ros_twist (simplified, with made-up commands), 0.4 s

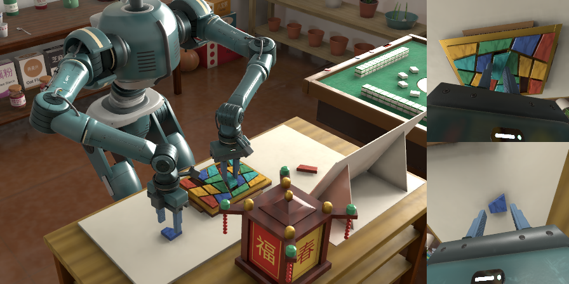R 475 -317 54, 0 0 -100, 100 -1 0, 52. L 462 -53 63, 0 0 -100, -46 -89 0, 24. Base. Camera 1298 -1035 991, -57 62 -53, 74 67 -1

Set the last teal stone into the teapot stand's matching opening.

right_twist: {linear: {x: -0.002, y: 0.001, z: -0.021}, angular: {x: 0.00, y: 0.00, z: 0.00}}
right_gripper: {position: 0.052}
left_twist: {linear: {x: 0.003, y: 0.001, z: -0.014}, angular: {x: -0.01, y: 0.00, z: 0.00}}
left_gripper: {position: 0.019}
cmd_vel: {linear: {x: 0.000, y: 0.000}, angular: {z: 0.000}}
